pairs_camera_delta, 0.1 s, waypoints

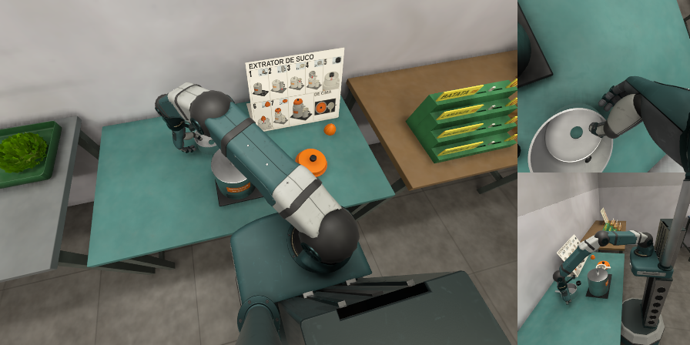R -271 -125 959, 48 4 87, -64 70 32, 37, tips 15 20 124, 21 73 125, 4 73 125. Base. Head -14 63. Camera 848, 0 -46 -89

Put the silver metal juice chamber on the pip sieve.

position x=+0 y=+6 z=+13 rotation rx=+0.3 ry=-0.1 rz=+0.8 grip=-7 thumb thumb_x=+0 thumb_y=+3 thumb_z=+0 index index_x=+0 index_y=-4 index_z=+0 middle middle_x=+0 middle_y=-5 middle_z=+0 | base forward=+1 left=+0 turn_left=+0.0 | head pan=+0.4 tilt=-0.1
